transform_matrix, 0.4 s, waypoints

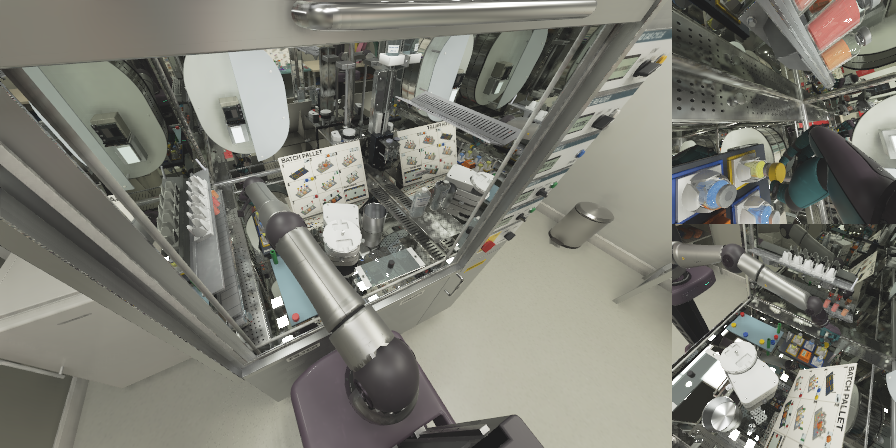R 872 126 104, 28 -33 -90, 76 65 0, 14, tips 15 25 124, 15 63 125, 7 45 63, -10 43 56, -22 42 51. Base. Camera 17 121 784, 63 -29 -72, -42 -91 0
matrix: -0.584 0.761 0.282 0.872 0.685 0.649 -0.331 0.126 -0.435 0.000 -0.900 0.104; gripper: 0.014; thumb: 0.015 0.025 0.124; index: 0.015 0.063 0.125; middle: 0.007 0.045 0.063; ring: -0.010 0.043 0.056; little: -0.022 0.042 0.051
base: 0.000 0.000 0.000

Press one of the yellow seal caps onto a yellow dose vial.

matrix: -0.583 0.761 0.285 0.873 0.684 0.648 -0.333 0.128 -0.438 0.001 -0.899 0.097; gripper: 0.000; thumb: 0.016 0.035 0.122; index: 0.017 0.052 0.122; middle: 0.006 0.045 0.063
